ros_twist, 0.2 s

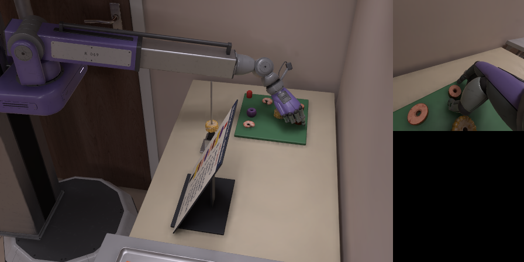R 948 95 34, 36 22 -91, 52 -85 1, 24, tips 15 17 122, 15 77 123, 6 36 87, -9 31 78, -18 32 70. Base. Camera 804 -1246 1030, -13 77 -63, 99 15 -3

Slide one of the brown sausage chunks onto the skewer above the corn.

twist: {linear: {x: 0.007, y: 0.006, z: -0.025}, angular: {x: 0.00, y: 0.00, z: 0.00}}
gripper: {position: 0.011}
thumb: {thumb_x: 0.000, thumb_y: 0.035, thumb_z: 0.000}
index: {index_x: 0.000, index_y: -0.036, index_z: 0.000}
middle: {middle_x: 0.000, middle_y: 0.000, middle_z: 0.000}
ring: {ring_x: 0.000, ring_y: 0.000, ring_z: 0.000}
little: {little_x: 0.000, little_y: 0.000, little_z: 0.000}
cmd_vel: {linear: {x: 0.000, y: 0.000}, angular: {z: 0.00}}
